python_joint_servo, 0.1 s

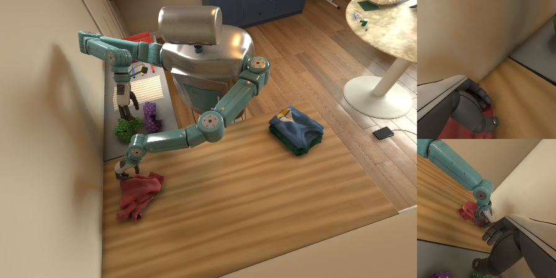R joints 150 68 -103 144 88 -77 66, 421 -211 195, 0 0 -100, 98 20 0, 41, tips 15 19 124, 21 75 125, 4 75 125. L joints 99 -11 -88 51 70 -51 20, 630 -168 25, 2 -2 -100, -69 72 -3, 30, tips 15 -24 125, 21 -70 125, 4 -70 125. Torso joints 152. Base. Camera 789 379 818, -46 -30 -83, -39 91 -12
right.servo_j([2.611, 1.181, -1.796, 2.512, 1.535, -1.347, 1.160])
right.gripper.move(0.041)
right.move_thumb(0.015, 0.019, 0.124)
right.move_index(0.021, 0.075, 0.125)
right.move_middle(0.004, 0.075, 0.125)
left.servo_j([1.724, -0.191, -1.537, 0.889, 1.214, -0.886, 0.352])
left.gripper.move(0.030)
left.move_thumb(0.015, -0.024, 0.125)
left.move_index(0.021, -0.070, 0.125)
left.move_middle(0.004, -0.070, 0.125)
torso.move(0.152)
base.move(0.000, 0.000, 0.000)

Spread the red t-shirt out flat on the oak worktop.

right.gripper.move(0.042)
right.move_thumb(0.016, 0.018, 0.124)
right.move_middle(0.003, 0.075, 0.125)
left.servo_j([1.713, -0.191, -1.533, 0.863, 1.221, -0.874, 0.320])
left.gripper.move(0.031)
